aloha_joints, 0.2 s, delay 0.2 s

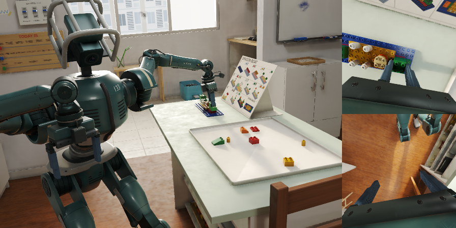R joints 121 62 -97 124 -67 98 -117, 343 -238 181, 0 0 -100, 0 100 0, 110. L joints 68 136 -91 82 -72 69 1, 15 734 64, 7 11 -99, 84 -54 0, 31. Torso joints 260. Base. Camera 1091 -579 558, -70 65 -31, 69 72 -7
[1.192, 2.380, -1.589, 1.433, -1.255, 1.207, 0.019, 0.28, 2.111, 1.075, -1.696, 2.163, -1.161, 1.718, -2.039, 1.00, 0.260, 0.000, 0.000, 0.000]

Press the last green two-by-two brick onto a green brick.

[1.211, 2.382, -1.580, 1.432, -1.268, 1.231, 0.021, 0.41, 2.112, 1.076, -1.695, 2.161, -1.160, 1.720, -2.041, 1.00, 0.259, 0.000, 0.000, 0.000]
